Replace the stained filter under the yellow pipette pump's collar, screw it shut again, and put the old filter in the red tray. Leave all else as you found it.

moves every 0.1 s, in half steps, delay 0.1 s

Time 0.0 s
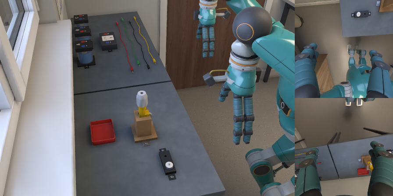C539 R549633492500600500509500400126t500425646i512574647m488574647e581601553 L547620377500600500490500600126t500575645i512426647m488426647e602597341

hold
B504498500
B513492502
B525484504
B537477505
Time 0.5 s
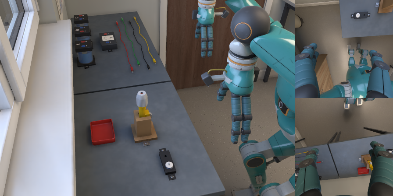C539 R546632493500600500509500400126t500425646i512574647m488574647e578601554 L545619377500600500490500599126t500575645i512426647m488426647e600597342

B545472505
B550470506
B552469507
B550470507
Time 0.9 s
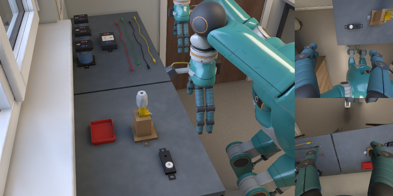C539 R524632502500600500511500401126t500425646i512574647m488574647e558601562 L525620386500600500488500599126t500575645i512426647m488426647e583597350

B544473506
B535478505
B524485503
B512493502
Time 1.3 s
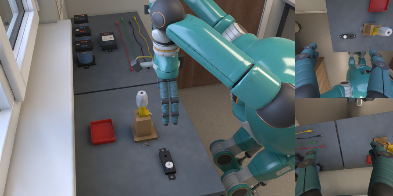C539 R505633508501600500513500401126t500425646i512574647m488574647e535601570 L508620393501600500486500599126t500575645i512426647m488426647e565597359

hold
hold
hold
hold
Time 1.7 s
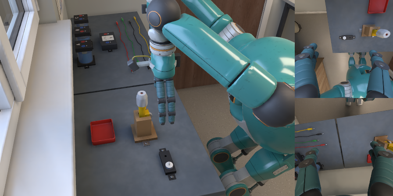C539 R503632509500600500513500401126t500425646i512574647m488574647e531601571 L506620393500600500486500599126t500575645i512426647m488426647e562597360

hold
hold
hold
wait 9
R499500486500510500500t500506500i500494500m500494500 L504504496500486500500t500494500i500506500m500506500
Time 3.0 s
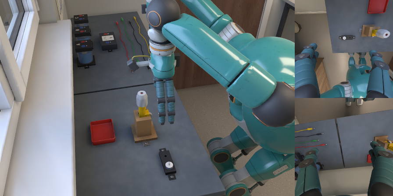C539 R502633509500600500513500401126t500425646i512574647m488574647e532601571 L505620393500600500486500599126t500575645i512426647m488426647e562597360

R496500470500524500500t500512500i500488500m500488500e483496475 L509506490500468500500t500488500i500512500m500512500
R493500448500544500500t500511500i500489500m500489500e474494459 L513510483500444500500t500489500i500512500m500512500
R490500431500566500500t500509499i500490499m500490499e475484445 L515514479498422500500t500490500i500511500m500511500
R487498413500586500500t500507500i500490500m500490500e480472427 L517518475498408500500t500493500i500511500m500511500e517514479
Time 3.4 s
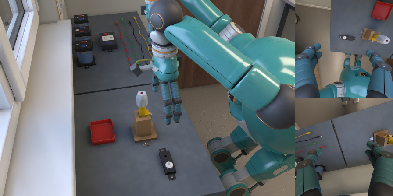C539 R501632503500600500495500400110t500436646i512563647m488563647e528600566 L507621391500600500464500593110t500565646i512437647m488437647e564597358

R485498399500602502500t500506500i500489500m500489500e475478414 L520516473500404500500t500494500i500511500m500511500
R486500393500608502500t500506500i500488500m500488500 L520518473500402498500t500495500i500511500m500511500
R484500391498610500500t500507500i500489500m500489500 L519514477500402498500t500494500i500511497m500511497
R484498393498612500500t500507500i500489500m500489500e488488397 L515512483500404498500t500493500i500511493m500511493
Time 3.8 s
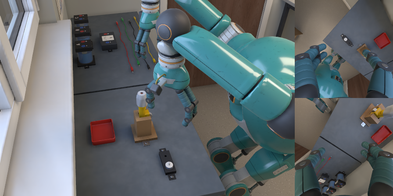C539 R498632482500600501431500427089t500444646i512550647m488550647e523595548 L511625386501600499412501548089t500556646i512450647m488450647e568600353

R484498393500612502500t500508500i500495500m500495500 L513510485500412498500t500491500i500512487m500512487
R486500395500610502500t500508500i500495500m500495500 L509508486500432498500t500491497i500512487m500512487
R486498397498610502500t500509500i500496500m500496500 L507506490500456500500t500491494i500511491m500511491
R487502409498610502500t500509500i500496500m500496500 L504502496498480500500t500491490i500510496m500510496
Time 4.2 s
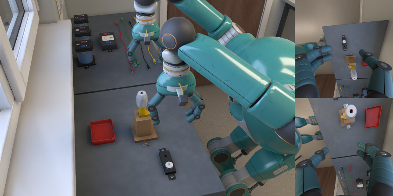C539 R495632459500600501400500501071t500453646i512541647m488541647e522593524 L514627382502600501401502487063t500547645i512467635m488467635e572601351

R488506421500608502500t500504499i500494499m500494499 L500500500500494500500t500489487i500502498m500502498
R491514439500596502500t500502500i500499500m500499500 Lt500489489i500504499m500504499
R492522456498578502500t500505499i500496499m500496499 L500500500t500491494
R495526476498554500500t500502500i500501500m500501500 Lt500494498
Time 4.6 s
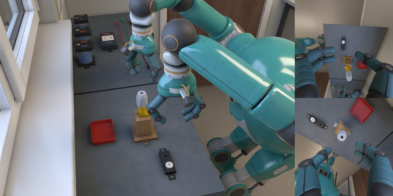C539 R492633442500600501430500571058t500460645i512536646m488536646e525594504 L514627382502600501402502478042t500532632i512474630m488474630e572602350

R498524492498532500500 Lt500495499
R500514498500516500500 Lt500502502i500503499m500503499
Lt500498500i500500501m500500501
Li500500501m500500501
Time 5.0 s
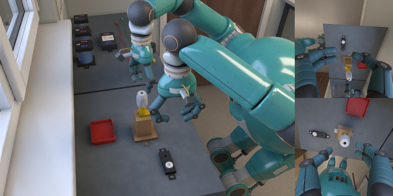C539 R491638438500600500452500588057t500462645i512536646m488536646e525596502 L514627382502600501402502478033t500527630i512477630m488477630e572602350

hold
Rt500504500i500496500m500496500
R498510502500506500500t500505500i500495500m500495500
R496524500500516500500t500505500
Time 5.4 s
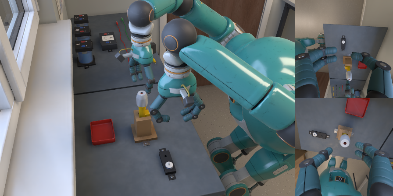C539 R492638438500600500453500588057t500462645i512536646m488536646e525596502 L514627382502600501402502478031t500525629i512477631m488477631e572602350

R496542500500526500500i500498500m500498500e481518515
R496552500500532500500t500508498i500494499m500494499
R496552500498534500500t500503500i500498500m500498500
R496546500498534502500t500499500
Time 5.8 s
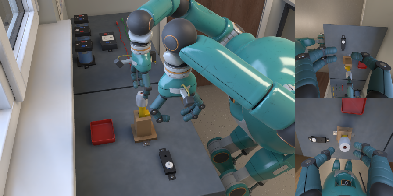C539 R491646438500600500469500595045t500469645i512531646m488531646e522599504 L514627382502600501402502478031t500525629i512477631m488477631e572602350

R500536500500528502500i500502501m500502501
R500526500500520500500
R500514500500512498500
hold
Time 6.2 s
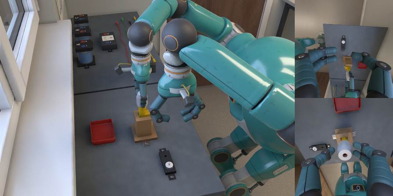C539 R490654438500600500489500599045t500469645i512531647m488531647e520600506 L514627382502600501402502478031t500525629i512477631m488477631e572602350

hold
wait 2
Rt500504501i500495500m500495500
hold
Rt500505500i500494500m500494500
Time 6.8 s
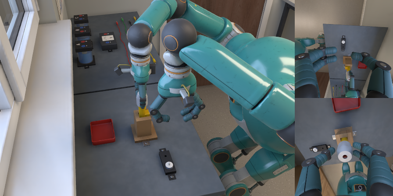C539 R490654438501600500491500600041t500470646i512529647m488529647e520601506 L514627382502600501402502478031t500525629i512477631m488477631e572602350

Rt500506500i500494500m500494500
Rt500506500i500494500m500494500
Rt500505500i500494500m500499500
Rt500505498i500496498m500496498
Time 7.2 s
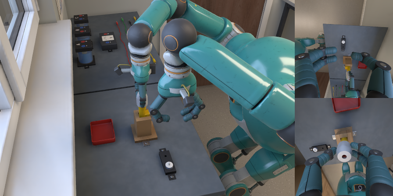C539 R490654438500600500491500600032t500475646i512523647m488524647e520601506 L514627382502600501402502478031t500525629i512477631m488477631e572602350

Rt500514495i500490496m500488496
Rt500522491i500483494m500482494
Rt500523490i500482494m500481494
R500500500500488502500t500523490i500482494m500481494
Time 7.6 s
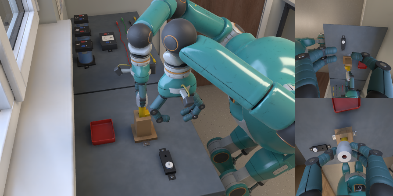C539 R490654438501600500491500600028t500477645i512522646m488523646e520601506 L514627382502600501402502478031t500525629i512477631m488477631e572602350

R500500500500466502500
R502498500500440500500
R502498500500412498500i500481494e494510502
R502500500500396498500
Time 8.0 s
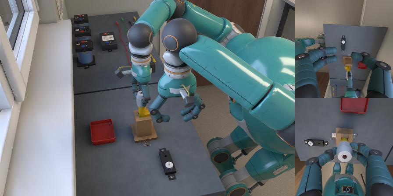C539 R490654438500600500460500592028t500477645i512522646m488523646e519602506 L514627382502600501402502478031t500525629i512477631m488477631e572602350

R502498502500390500500
R502500502500390500500
R500500502500392500500e492512504
R500500502500392500500
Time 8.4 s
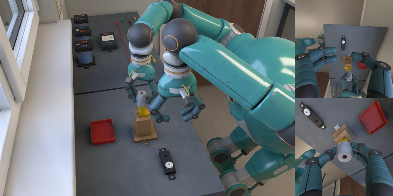C539 R491654438500600500406500535028t500477645i512522646m488523646e517606507 L514627382502600501402502478031t500525629i512477631m488477631e572602350

R502500502500390500500
R500500502500390500500
R500500502502392500500e494512500
R500500502502392500500
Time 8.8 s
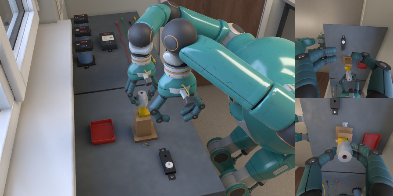C539 R491654439500600500410500457028t500477645i512522647m488523646e514609508 L514627382502600501402502478031t500525629i512477631m488477631e572602350

R500500500500390500500
R498500502500390500500e494512500
R498500502500390500500
R498500500502392500500
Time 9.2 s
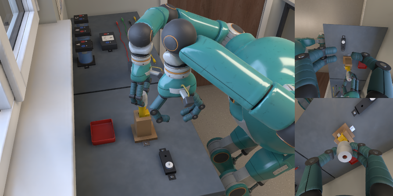C539 R491654439500600500469500405028t500477645i512522647m488523646e513612508 L514627382502600501402502478031t500525629i512477631m488477631e572602350

R498500500502392500500e496510496
R498500500500390500500
R498500500500392500500
R498500500502392500500e498508494
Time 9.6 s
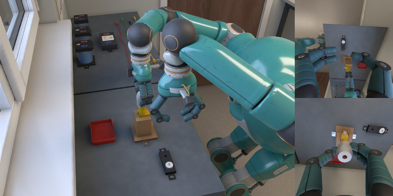C539 R490654439500600499547500412028t500477645i512522647m488523646e512614508 L514627382502600501402502478031t500525629i512477631m488477631e572602350

R498500498502390500500
R500500498500390500500 L500500500
R500500498500390500500e498508496
R500500498500390500500
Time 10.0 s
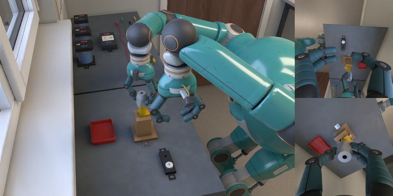C539 R490654439500600500596499473028t500477645i512522647m488523646e511617507 L514627382502600501402502478031t500525629i512477631m488477631e572602350

R500500498500392500500
R500500498500402502500e500496498
R500500498500422502500e504484498
R500500498500448500500
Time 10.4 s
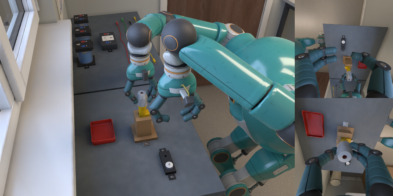C539 R490654439500600500589500545028t500477645i512522647m488523646e511618506 L514627382502600501402502478031t500525629i512477631m488477631e572602350

R500500498500476500500
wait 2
Rt500517494i500486495m500485495
R500500500500502500500t500506499i500495499m500495499
R500500500500504500500t500499500i500501500m500501500
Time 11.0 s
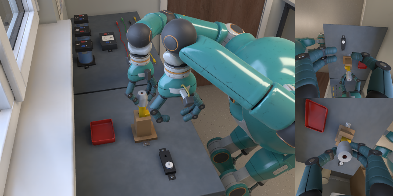C539 R490654438500600500581500559028t500477645i512522647m488523646e512617506 L514627382502600501402502478031t500525629i512477631m488477631e572602350

R500500500500508500500t500498500i500502500m500502500
R498500500500524500500t500497500i500503500m500503500
R498500500500546500500t500496500i500504500m500504500
R500500500500574500500t500495500i500505500m500504500e504490504
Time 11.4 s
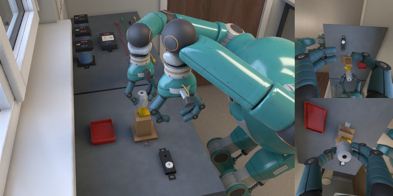C539 R490654438500600500586500552034t500474645i512525647m488526647e512617506 L514627382502600501402502478031t500525629i512477631m488477631e572602350

R500500502500596500500t500497500
R500500504500606500500i500502500
R500502502500608500500e506486508
R500500502500608500500
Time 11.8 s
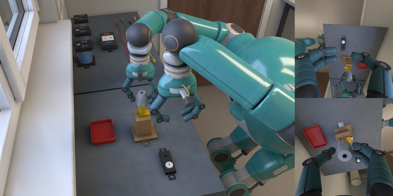C539 R490654439500600500599500489042t500470645i512529647m488529647e512615506 L514627382502600501402502478031t500525629i512477631m488477631e572602350

R500498502500608500500
R502500502500610500500e504488502
R502500500500608502500
R502498500500608500500
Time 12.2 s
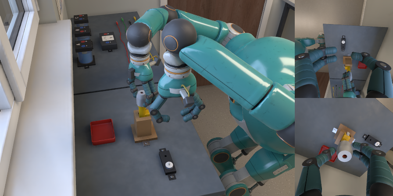C539 R490654439500600500561500421042t500470645i512529647m488529647e513612507 L514627382502600501402502478031t500525629i512477631m488477631e572602350

R502500500500608500500e508484502
R500500500500608500500
R502500500498608500500
R502500500498608500500e508484502
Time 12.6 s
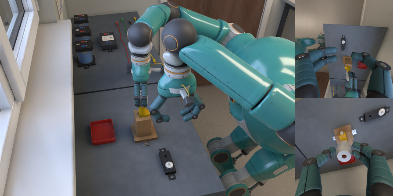C539 R490654439500600500486500401042t500470645i512529647m488529647e515609508 L514627382502600501402502478031t500525629i512477631m488477631e572602350

R500500500500608500500
R502498498500608500500e512480497
R502500498500608500500
R500500498500608500500
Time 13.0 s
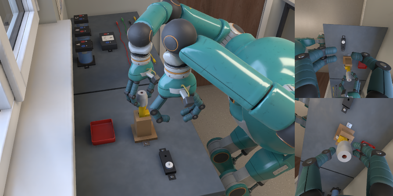C539 R491654439500600500425500433042t500470645i512529647m488529647e516606508 L514627382502600501402502478031t500525629i512477631m488477631e572602350

R500500498500608500500e512482497
R500500498500608500500
R500500498500608502500e504496498
R498500498500610502500
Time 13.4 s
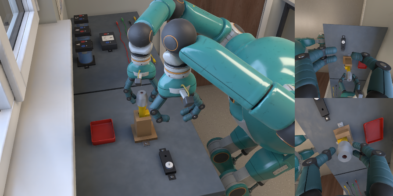C539 R491654439500600500401500517042t500470645i512529647m488529647e519602507 L514627382502600501402502478031t500525629i512477631m488477631e572602350

R498500500498608500500e498502500
R498500498498608500500
R500500500500604500500
R500500500500588500500
